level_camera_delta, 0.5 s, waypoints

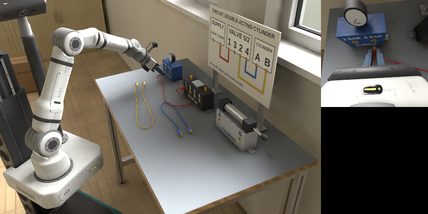R -35 711 1444, 61 75 25, 39 -1 -92, 12. Base. Camera 765, -3 54 84, 100 6 0

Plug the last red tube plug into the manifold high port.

R522498509500501500489 B500500500
